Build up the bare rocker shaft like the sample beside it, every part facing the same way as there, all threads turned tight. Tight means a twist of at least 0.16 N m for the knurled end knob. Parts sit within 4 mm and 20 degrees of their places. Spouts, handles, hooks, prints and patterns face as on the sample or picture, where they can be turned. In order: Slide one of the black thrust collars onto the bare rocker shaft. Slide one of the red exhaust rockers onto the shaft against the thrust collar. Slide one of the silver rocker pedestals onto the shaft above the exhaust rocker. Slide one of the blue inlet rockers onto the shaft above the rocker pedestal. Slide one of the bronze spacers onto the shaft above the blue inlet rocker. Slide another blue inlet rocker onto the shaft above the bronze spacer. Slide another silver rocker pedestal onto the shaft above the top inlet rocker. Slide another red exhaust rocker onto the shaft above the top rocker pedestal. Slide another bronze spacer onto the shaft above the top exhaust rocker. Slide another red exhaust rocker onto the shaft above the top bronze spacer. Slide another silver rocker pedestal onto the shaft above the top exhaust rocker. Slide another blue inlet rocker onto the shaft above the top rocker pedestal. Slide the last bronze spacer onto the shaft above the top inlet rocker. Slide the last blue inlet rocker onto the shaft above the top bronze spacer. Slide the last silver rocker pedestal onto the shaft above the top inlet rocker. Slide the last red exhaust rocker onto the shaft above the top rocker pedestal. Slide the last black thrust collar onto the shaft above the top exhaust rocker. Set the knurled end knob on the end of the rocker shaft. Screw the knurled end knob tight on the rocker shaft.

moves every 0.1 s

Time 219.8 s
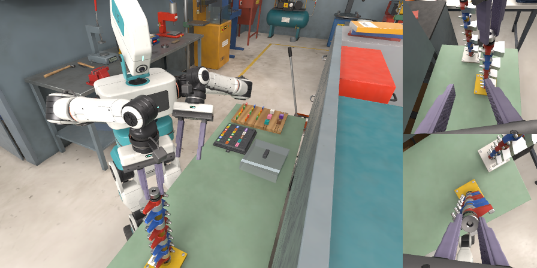C536 R465635360500600500405500467029e401585396 L488628390487576437402501520056e543611481

R500500499500553500500
R500500499500553500500
R500500499500553500500
R500500499500553500500
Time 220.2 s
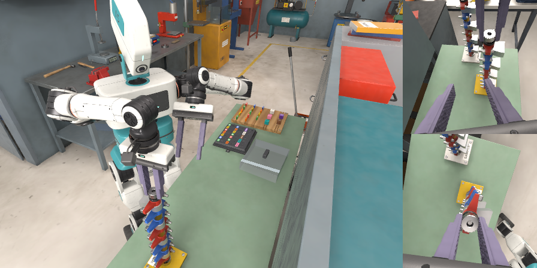C536 R465635360500600500410500545029e402583397 L488628390487576437402501520056e543610481

R500500499500553500500
R499500499500553500500e501493505
R499500499500553500500
R499500499500554500500
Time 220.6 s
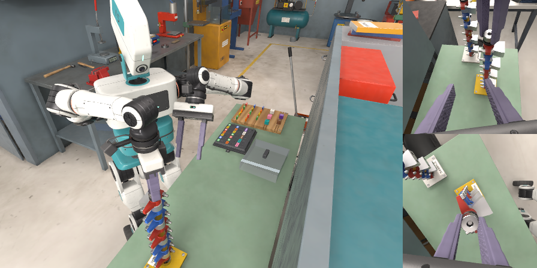C536 R465635360500600500469500595029e403581399 L488628390487576437402501520056e543610481

R499500499500554500500
R499500500500549500518
R499500500500531500500
hold
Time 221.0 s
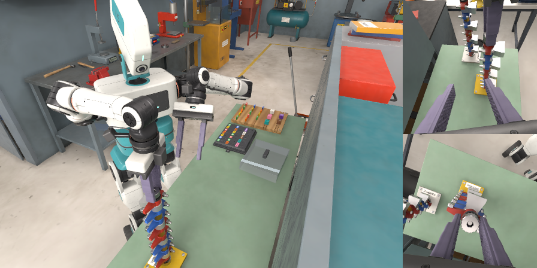C536 R465635359500600500527500596045e403579401 L488628390487576437402501520056e543610481

hold
hold
R501500500500500500500
hold
hold
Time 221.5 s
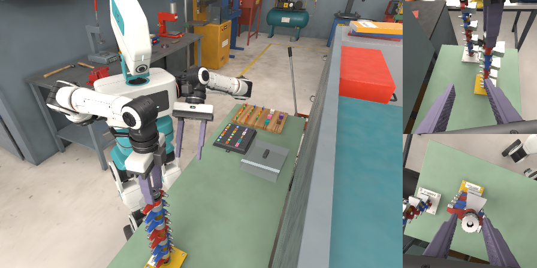C536 R465635359500600500527500596047e403579401 L488628390487576437402501520056e543610481

R500501500500478500500
R500501500500455500500
R499500500500447500500
R499500500500447500500
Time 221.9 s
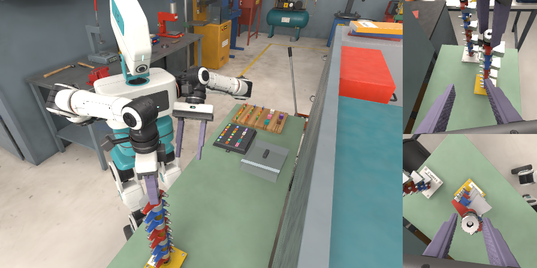C536 R465635359500600500475500597047e402581399 L488628390487576437402501520056e543610481

R500500500500447500500e499503498
R501500500500447500500
R500500500500447500500
R500500500500447500500
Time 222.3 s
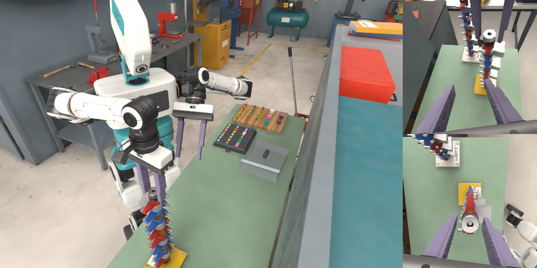C536 R465635360500600500413500549047e402583398 L488628390487576437402501520056e543610481

R500500500500447500500
R500500500500447500500
R500500500500447499500
R500500500500447499500
